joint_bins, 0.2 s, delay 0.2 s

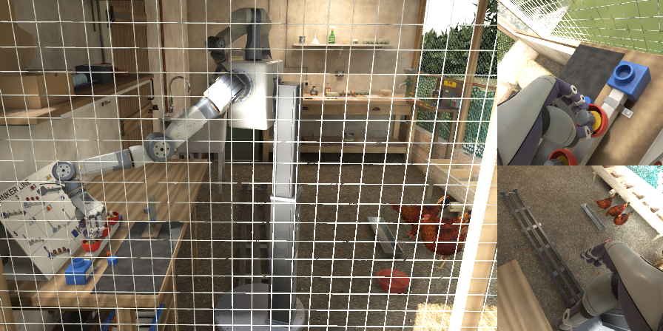R joints -17 142 51 139 -48 99 28, 300 -251 1350, 38 -8 -92, -61 -77 -18, 96, tips 15 -12 123, 21 106 124, 4 106 125, -13 107 122, -28 104 102. L joints 42 33 28 32 -27 -106 125, 401 664 949, 0 0 -100, 99 -16 0, 22, tips 15 -27 125, 24 -64 126, 7 -64 126, -10 -40 66, -21 -39 59. Torso joints 894. Base. Camera -456 1618 1571, 29 -91 -31, -95 -31 1

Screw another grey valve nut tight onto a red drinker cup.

128 128 128 128 128 128 128 255 128 128 128 128 128 128 128 128 128 128 128 128 128 128 128 126 127 127 131 128 128 126 12 128 125 127 128 129 128 128 130 128 128 128 127 129 128 127 128 128 128 128
